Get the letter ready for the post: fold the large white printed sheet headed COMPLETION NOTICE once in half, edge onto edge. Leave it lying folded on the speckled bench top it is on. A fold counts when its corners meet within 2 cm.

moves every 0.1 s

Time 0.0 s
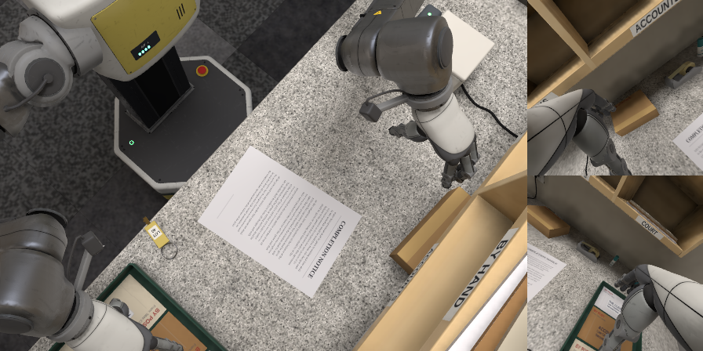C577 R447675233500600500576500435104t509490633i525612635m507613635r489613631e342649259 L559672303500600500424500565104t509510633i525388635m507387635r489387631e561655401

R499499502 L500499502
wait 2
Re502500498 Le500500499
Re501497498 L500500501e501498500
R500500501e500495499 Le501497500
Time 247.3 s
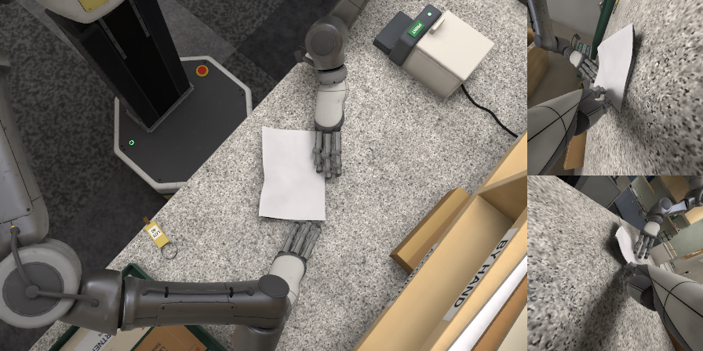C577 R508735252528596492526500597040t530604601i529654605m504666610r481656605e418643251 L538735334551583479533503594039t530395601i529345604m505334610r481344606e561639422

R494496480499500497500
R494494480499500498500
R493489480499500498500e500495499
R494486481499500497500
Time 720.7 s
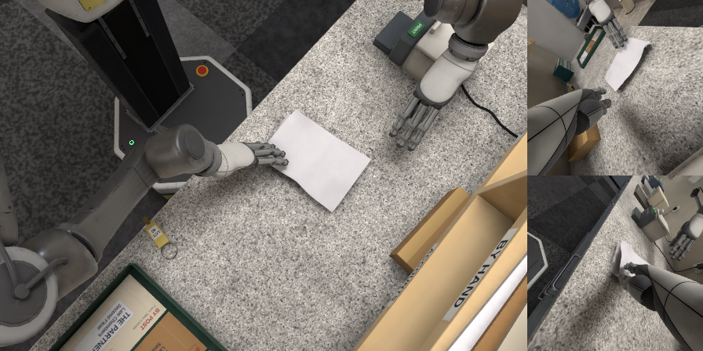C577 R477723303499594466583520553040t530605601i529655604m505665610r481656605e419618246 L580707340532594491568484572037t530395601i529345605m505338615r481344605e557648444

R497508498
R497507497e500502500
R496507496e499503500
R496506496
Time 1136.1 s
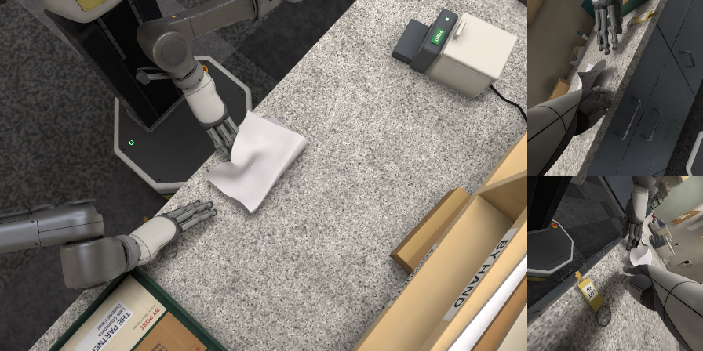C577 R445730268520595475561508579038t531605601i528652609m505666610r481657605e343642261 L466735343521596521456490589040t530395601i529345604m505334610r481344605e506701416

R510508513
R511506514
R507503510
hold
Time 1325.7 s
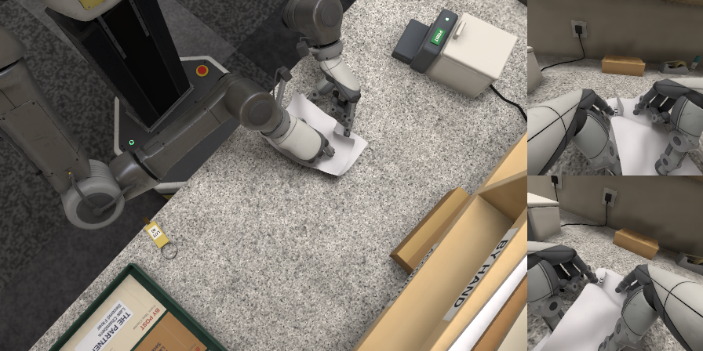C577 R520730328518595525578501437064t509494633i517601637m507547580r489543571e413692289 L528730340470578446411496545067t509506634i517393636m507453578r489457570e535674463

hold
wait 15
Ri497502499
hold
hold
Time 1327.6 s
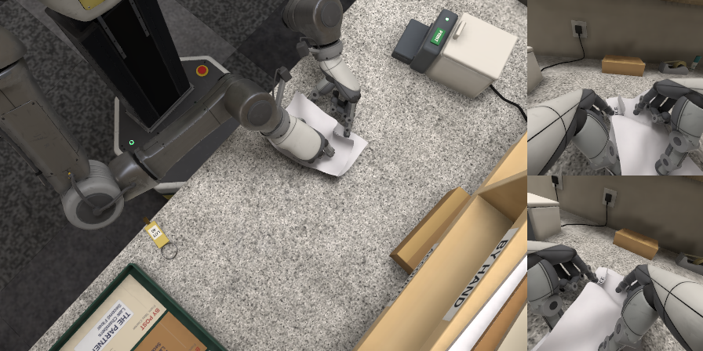C577 R520730328518595525578501438065t509494633i516602636m507547580r489543571e413692289 L528730340470578446411496545067t509506634i517393636m507453578r489457570e535674463

hold
R499500498i498501500
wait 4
R501501501i499502499
R502500504501501500500i499503499
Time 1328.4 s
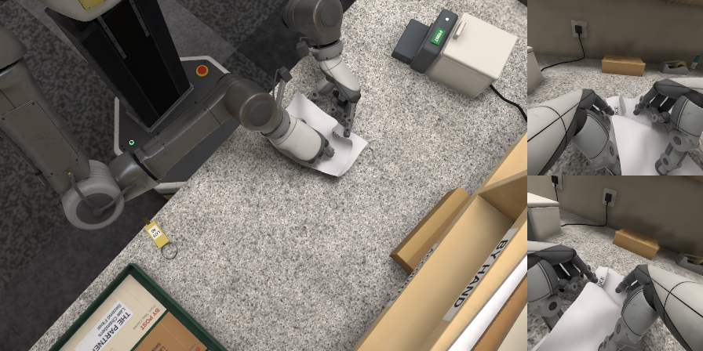C577 R520730328518595525578501437064t509494633i516601637m507547580r489543571e413692289 L528730340470579446411496545067t509506634i517393636m507453578r489457570e535674463

R503500505501501499500
R503500505501500499500
R503499505501500499500t500498500i501500500
R503499505501500499500t499497500i501499501
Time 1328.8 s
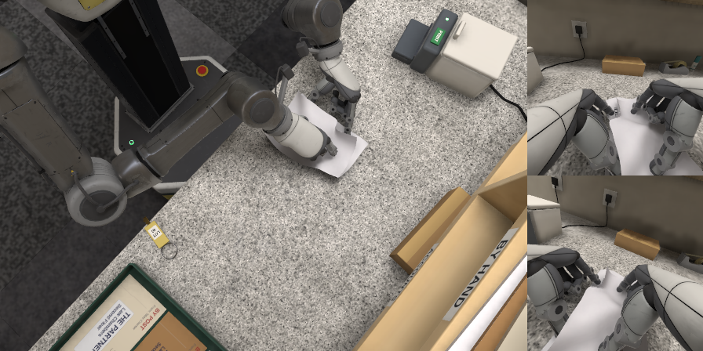C577 R521730329520595526578501437066t509493633i515604636m507547580r489543571e414693291 L528730340470579446410496544067t509506634i517393636m507453578r489457570e535674463

R502499504501500499500i501498501
R501498503501500499500t500498500
R500497502502500499500t500499499i502498500
R500496501502500498500i501499500
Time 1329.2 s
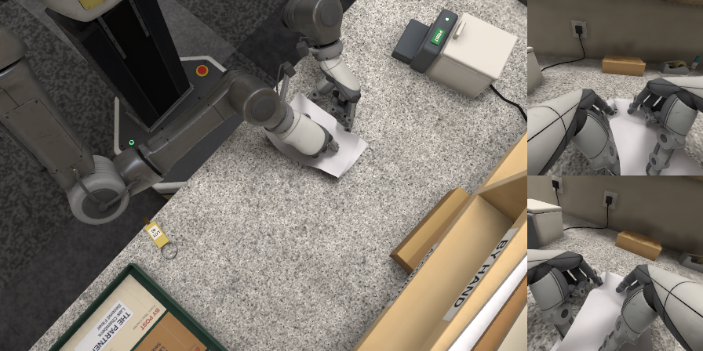C577 R522729331521594527578501437069t509490633i516602636m507547580r489543571e414694292 L528730340470579446410496544067t509506634i517393636m507453578r489457570e535674463

R500494500502500498500t500499500i501502500
R500493500t500500501i500508499
R499494500501500499500i500509498
Rt500501500
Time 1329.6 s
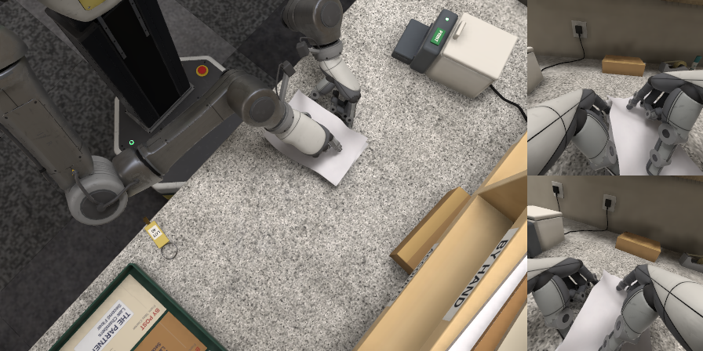C577 R523727331523593529578501437072t509490633i517609635m507547580r489543571e414693291 L528730340470579446410496544067t509507634i517393636m507453578r489457570e535674463

hold
R499500500
hold
hold
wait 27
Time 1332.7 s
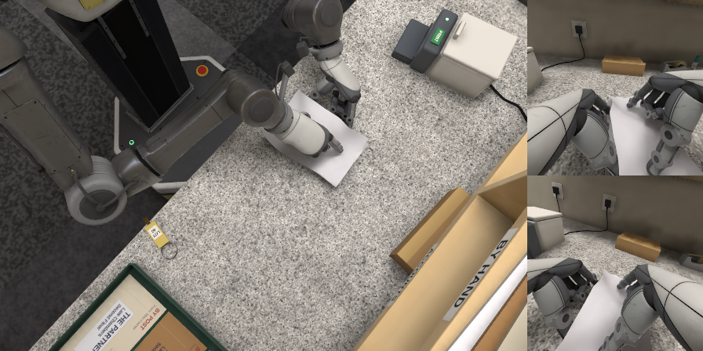C577 R523727331523593530578501437073t509490633i517612634m507547580r489543571e413694291 L528730340470579446410496544067t509507634i517393636m507453578r489457570e535674463

R497496498502500499500
R496493496504500497500
R494495494505499496500
R493498492505498496500
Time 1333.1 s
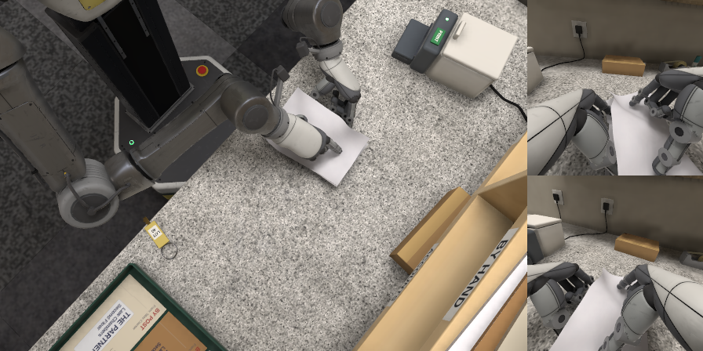C577 R521725329526590535578502438073t509490633i517612634m507547580r489543571e410694290 L528730340470579446410496544067t509507634i517393636m507453578r489457570e535674463

R493500491505498497500e486496488
R493500491505498497500
R492499491505497496500
R491499491505497496500
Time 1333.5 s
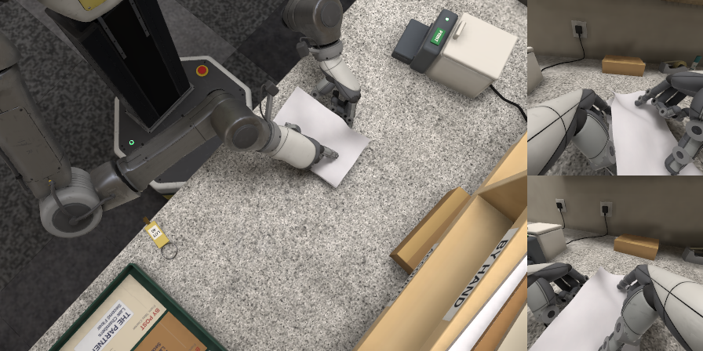C577 R519725326529586542581502441073t509490633i517612634m507547580r489543571e403692286 L528730340470579446410496544067t509507634i517393636m507453578r489457570e535674463

R494500494
Lm500500501
R499500500 L500499502499500500500i499499499r500500501
L501496504t500501500i500497499m500500501
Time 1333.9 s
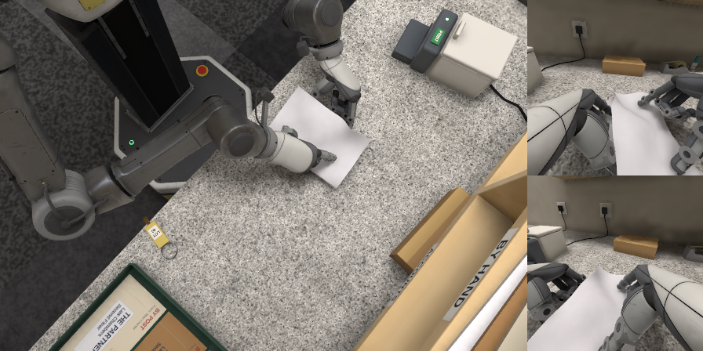C577 R518725325529585544581502442073t509490633i517612634m507547580r489543571e400692284 L528730340470578446411496544067t509506634i516393636m507453579r489457570e535674464

R499499500 L502493506498499500500t500503500i500496499m500500501r500500501
L502491507497500501500m500500501r500500501
L505490512499500500500i500499500
L509490518e507482514
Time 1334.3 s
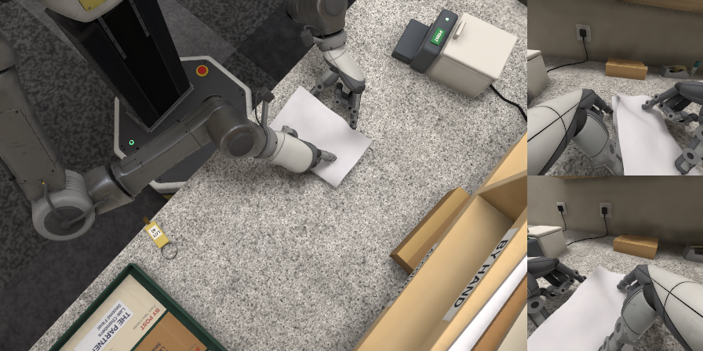C577 R518725325529585544581502441073t509490633i517612634m507547580r489543571e400692284 L530726344470577444410497544072t509509633i517389635m507453580r489457571e535672468

L512489522501500499500
L513488523501500499500t500497500i499502500
L510487519502500499500t500495501i500504501r500500499
L506485513t500495501i500503501m500500498r500499498
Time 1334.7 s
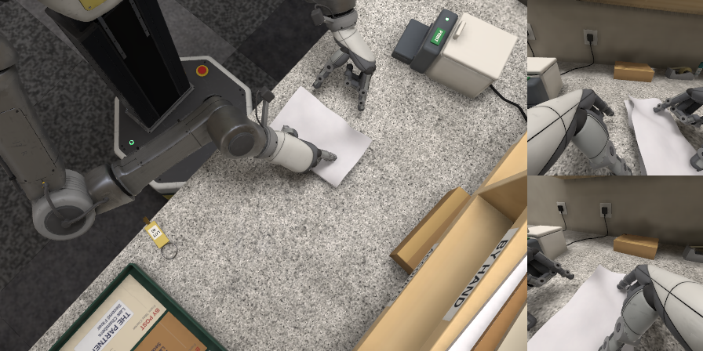C577 R518725325529585544581502441073t509490633i517612634m507547580r489543571e400692284 L535722353471579446410497544065t509505634i516396637m507453580r489457571e538662476

L502480506502500499500t500499500i500496499m500500501r500499500
L500476502502500499500t500498500i500498499m500500499r500500499e512481498
L498472499502500499500t500498500m500500498r500500498e514480496
L498471499502500499500t500503500i500499500m500500501r500501501e513480496
